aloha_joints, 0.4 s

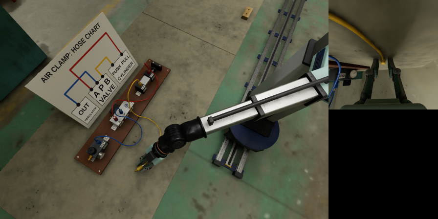R joints 43 77 173 168 22 -36 148, 771 -595 20, 64 -29 -71, 41 91 0, 24. Torso joints 689. Base. Camera 773 -520 793, -34 -14 -93, -49 87 4
[0.744, 1.347, 0.173, 0.168, 0.392, -0.626, 2.590, 0.25, 0.689, 0.000, 0.000, 0.000]

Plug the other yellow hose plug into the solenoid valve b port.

[0.742, 1.348, 0.173, 0.168, 0.378, -0.628, 2.598, 0.02, 0.689, 0.000, 0.000, 0.000]
